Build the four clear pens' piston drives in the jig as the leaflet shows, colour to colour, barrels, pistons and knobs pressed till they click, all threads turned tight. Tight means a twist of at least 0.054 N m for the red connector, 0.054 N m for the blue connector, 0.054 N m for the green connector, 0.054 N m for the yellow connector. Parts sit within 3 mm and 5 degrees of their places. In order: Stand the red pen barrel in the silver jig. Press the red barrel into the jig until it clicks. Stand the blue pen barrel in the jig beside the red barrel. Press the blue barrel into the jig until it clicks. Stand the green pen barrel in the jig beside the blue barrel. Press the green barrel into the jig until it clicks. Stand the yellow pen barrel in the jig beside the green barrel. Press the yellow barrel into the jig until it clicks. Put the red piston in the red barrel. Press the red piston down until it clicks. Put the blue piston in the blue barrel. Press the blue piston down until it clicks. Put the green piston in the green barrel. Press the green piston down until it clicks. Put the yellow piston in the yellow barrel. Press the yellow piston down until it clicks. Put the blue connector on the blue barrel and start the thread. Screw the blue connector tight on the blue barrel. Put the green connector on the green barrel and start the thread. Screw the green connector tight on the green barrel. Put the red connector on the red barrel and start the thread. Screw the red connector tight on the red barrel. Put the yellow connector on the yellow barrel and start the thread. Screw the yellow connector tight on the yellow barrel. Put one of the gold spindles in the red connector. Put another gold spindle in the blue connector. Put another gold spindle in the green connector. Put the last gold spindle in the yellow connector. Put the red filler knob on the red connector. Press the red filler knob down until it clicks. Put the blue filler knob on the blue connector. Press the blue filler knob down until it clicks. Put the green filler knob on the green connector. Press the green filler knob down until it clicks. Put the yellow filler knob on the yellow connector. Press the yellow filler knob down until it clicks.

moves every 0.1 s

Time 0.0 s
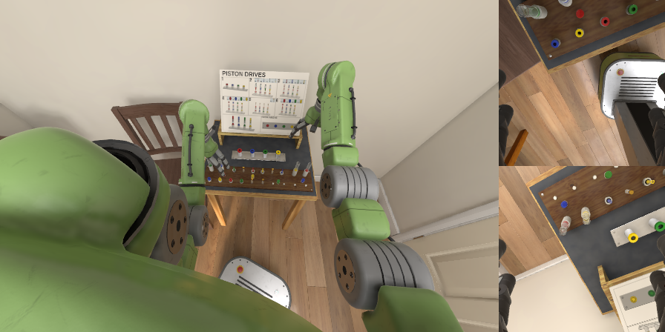C557 R556639368500600500411500546126t518426647i518574647m482574647r482426647e551597293 L456656351500600500589500454126t518574647i518426647m482426647r482574647e458617277

R500499498 L500499499
L504499499500501500500
R500499498500499500500 L511500500500503500500
R501499498500498500500 L522501501500507500500
R501499498500496500500 L534502503500511500500
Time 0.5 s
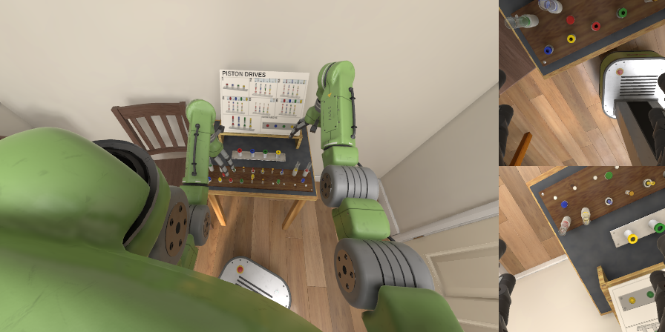C557 R556639368500600500410500544126t518426647i518574647m482574647r482426647e551596293 L462657352500600500585500447126t518574647i518426647m482426647r482574647e459617278

R500499498500495500500 L544503502500514500500
R499499498500494500500 L550503500501515500500
R499499499501493500500 L551503497501516499500e511504506
R499499499501492500500 L551503494500516499500e512504506
R499499498500491500500 L545503492500514499500e511503505
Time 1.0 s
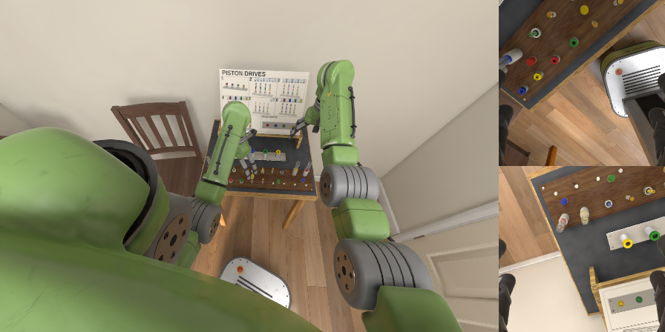C557 R555638368500600500405500533126t518426647i518574647m482574647r482426647e551596293 L488658351499600500567500426126t518574647i518426647m482426647r482574647e464617281

R499498498500490500500 L537501492500511499500e510502504
R499499498500489500500 L524501494500507499500
R498499498500488500500 L510502498
R498499499500488500500 L493502503500498499500
R498499499500488500500 L478502506500493500500
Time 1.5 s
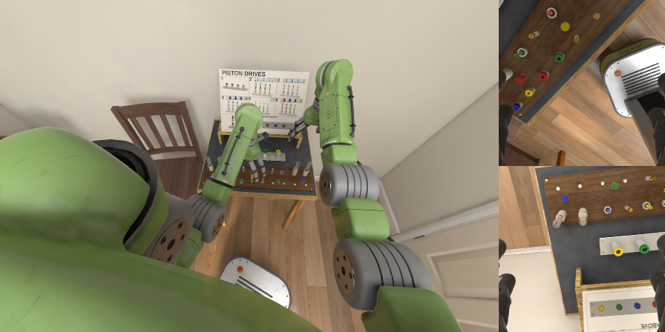C557 R554638368500600500401500514126t518426647i518574647m482574647r482426647e550595294 L495659351500600500561500421126t518574647i518426647m482426647r482574647e466618282

R498499498500487500500 L465502508500489500500
R498499498500487500500 L456501509500486500500
R498499498500487500500 L450500508501484500500
R498499498500487500500 L449501505501484501500
R498499497500487500500 L449501502500484501500
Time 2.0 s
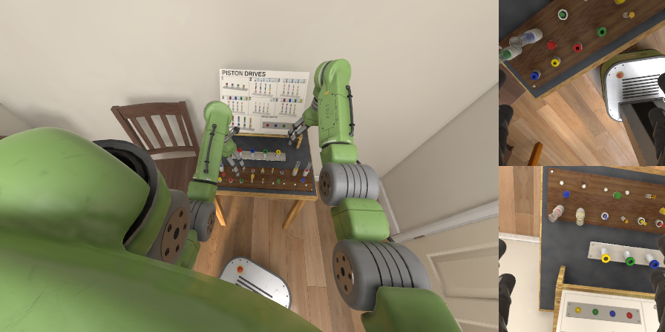C557 R553638368500600500401500487126t518426647i518574647m482574647r482426647e550594293 L470661355501600500581500441126t518574647i518426647m482426647r482574647e461618281

R499499497500487500500 L449501499500484501500
R499500497500488500500 L449501495500484501500
R498500498500488500500 L449501492500485501500
R498499498501489500500 L450501490500484501500
R499498497501489501500 L451501487500484501500
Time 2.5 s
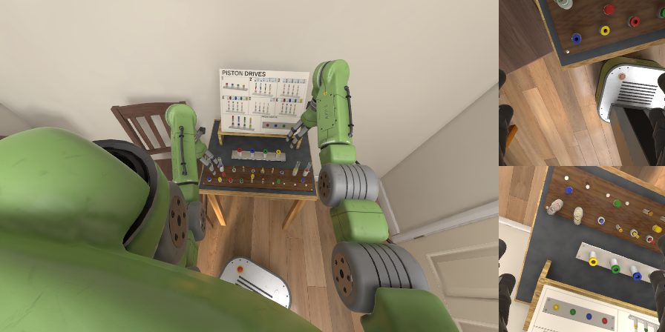C557 R552638368500600500406500466126t518426647i518574647m482574647r482426647e549594293 L442662352501600500595499468126t518574647i518426647m482426647r482574647e456618279

R499499497500490501500 L452501483500484501500
R500499497500491500500 L452501480501484501500
R500499497500492500500 L455501479500484501500
R499499497500492500500 L458501477500485501500
R499499498500493500500 L466501479500487501500
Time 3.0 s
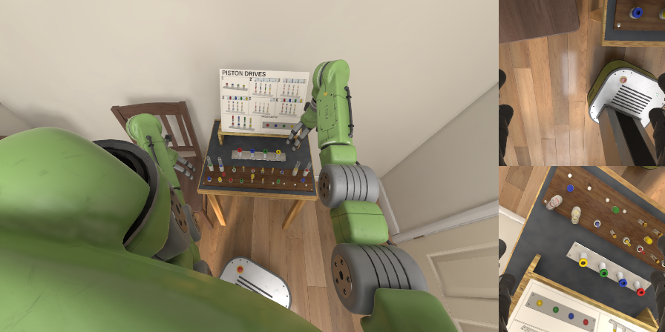C557 R552638368500600500412500452126t518426647i518574647m482574647r482426647e549594292 L420663343501600500600499493126t518574647i518426647m482426647r482574647e452618275

R500499498500495500500 L475500483500490501500
R501499498500497500500 L484499488500494501500
R501499498500498500500 L492500492500497501500
L497500496
L499499498500499500500
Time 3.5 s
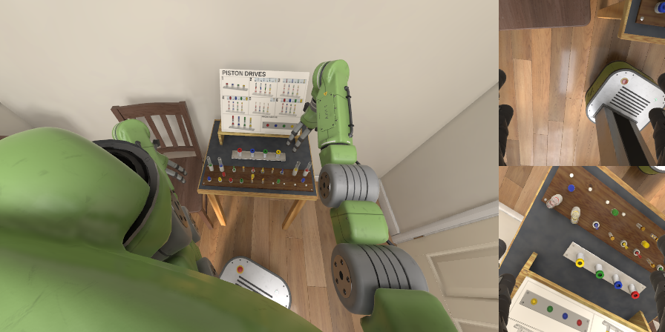C557 R552638368500600500415500447126t518426647i518574647m482574647r482426647e549593293 L412663338500600500600500504126t518574647i518426647m482426647r482574647e452618274

hold
hold
Le497512505
Le497512505
hold
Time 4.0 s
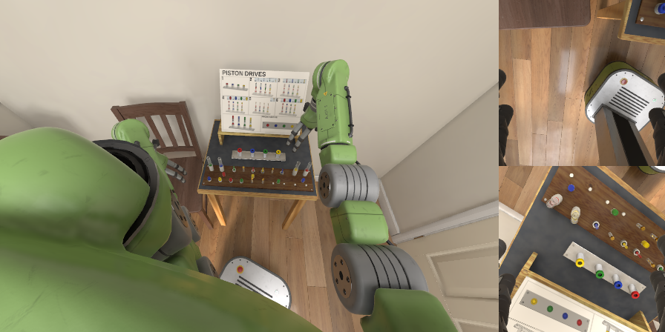C557 R552638368500600500415500447126t518426647i518574647m482574647r482426647e549593292 L411663338500600500600500505126t518574647i518426647m482426647r482574647e452619274

R501499497
hold
hold
hold
B502501504
R500499498 B509505515
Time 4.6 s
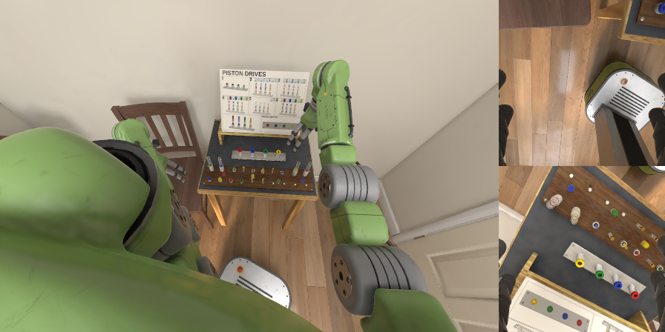C557 R552638368500600500415500447126t518426647i518574647m482574647r482426647e549594293 L411663338500600500600500505126t518574647i518426647m482426647r482574647e451619274

R500499498 B520510531
B530515546
B537519558
B541523567
B543525571
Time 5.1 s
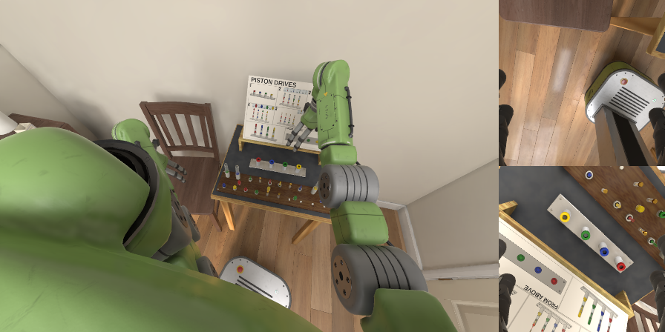C557 R552638368500600500415499447126t518426647i518574647m482574647r482426647e548594293 L411663338500600500600500505126t518574647i518426647m482426647r482574647e451619274

B542524569
B539522564
B534518556
B527514544
B517509528
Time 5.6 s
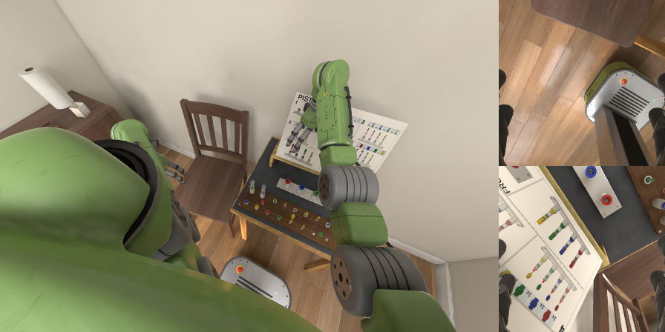C557 R552638366500600499415500447126t518426647i518574647m482574647r482426647e550594290 L412663337500600500600500505126t518574647i518426647m482426647r482574647e452619272

B507504511
hold
hold
hold
hold
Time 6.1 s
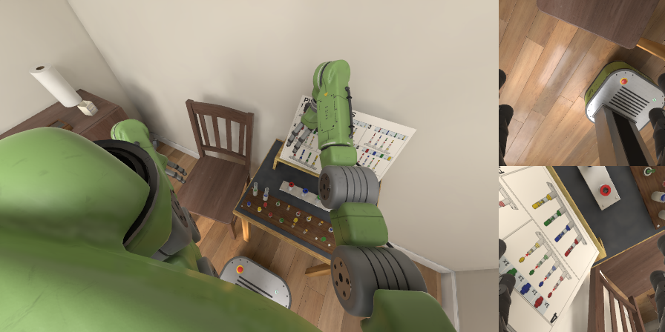C557 R552637367500600500415500447126t518426647i518574647m482574647r482426647e549594293 L411663338500600501600500505126t518574647i518426647m482426647r482574647e451619275

hold
hold
hold
hold
hold
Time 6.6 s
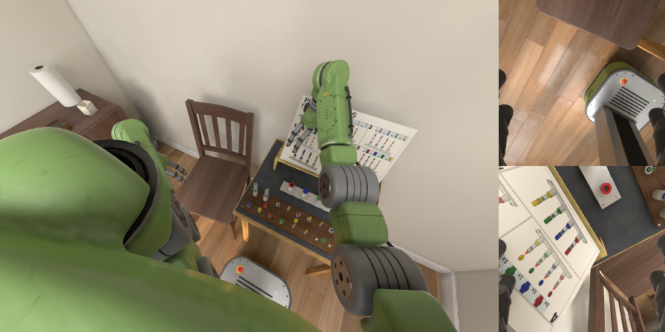C557 R552638367500600500415500447126t518426647i518574647m482574647r482426647e549594291 L412663337500600500600500505126t518574647i518426647m482426647r482574647e452619273

R505499493500508500500t500505500i500495500m500495500r500505500
R511500488500516500500t500511500i500489500m500489500r500511500
R519502478500519500500t500512500i500489500m500489500r500511500
R526503468500519500500t500510499i500489499m500489499r500511499
R531504460500518500500t500507500i500489500m500489500r500511500
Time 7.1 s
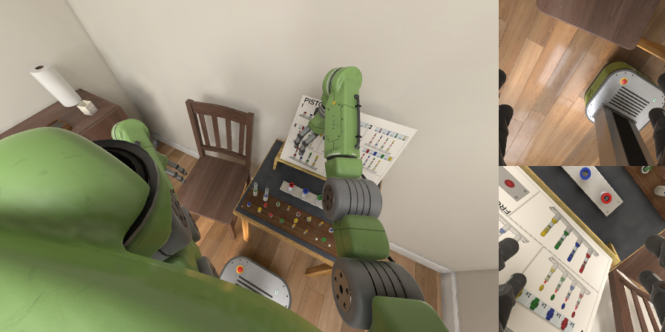C557 R558638361500600500406500467109t518437647i518563647m482563647r482437647e553600285 L412663338500600500600500505126t518574647i518426647m482426647r482574647e452619274

R534505456500518500500t500505500i500489500m500489500r500511500
R535506454499519500500t500505500i500488500m500488500r500512500
R535507455499519500500t500506500i500489500m500489500r500511500
R534509456499519500500t500507500i500489500m500489500r500511500
R534510455499519500500t500508500i500488500m500488500r500512500
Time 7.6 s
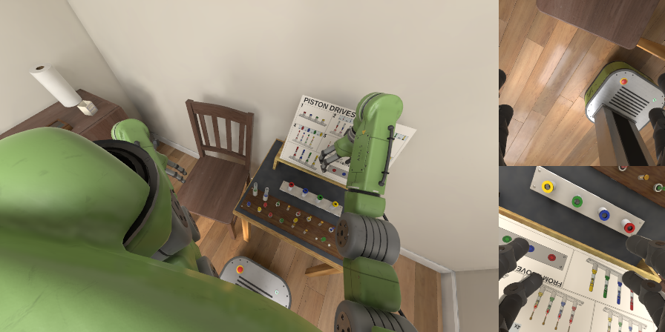C557 R575642339500600501400500501083t518447647i518546647m482546647r482454647e559609267 L411663338500600500600500505126t518574647i518426647m482426647r482574647e451619274

R534511455499519500500t500509500i500488500m500488500r500512500
R535512455499519500500t500509500i500488500m500488500r500512500
R534514455499519500500t500509500i500488500m500488500r500512500
R534516455499519500500t500509500i500488500m500488500r500512500
R533518456499519500500t500512500i500489500m500489500r500511500
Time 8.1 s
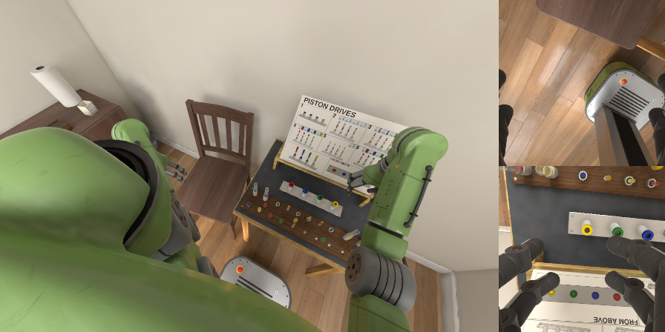C557 R595649314500600501408499538050t518461647i518528647m482528647r482472647e563615249 L411663338500600500600500505126t518574647i518426647m482426647r482574647e451619275

R532520457499519500500t500512500i500494500m500494500r500506500
R531524458499519500500t500512500i500495500m500495500r500505500
R529528460499519500500t500506500i500498500m500498500r500502500
R525531466499518500500t500511497i500481494m500481494r500519494
R520533472499518499500t500502500i500499500m500499500r500501500
